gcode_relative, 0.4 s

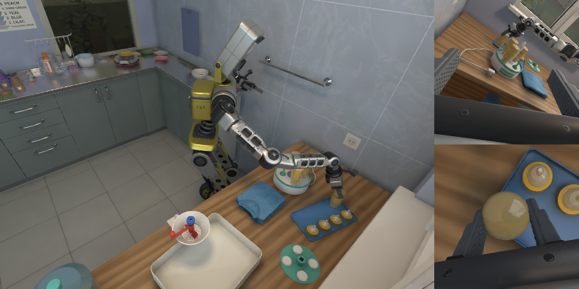R 658 -362 104, 48 -14 -87, -29 -96 -1, 48. L 251 307 305, 62 -78 -7, -70 -60 40, 110. Base. Camera 74 -1165 988, -4 78 -62, 100 7 3

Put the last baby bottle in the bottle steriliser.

T1 G91 G1 X-4.4 Y3.7 Z65.2 A-0.1 B0.0 C2.0 S38.2
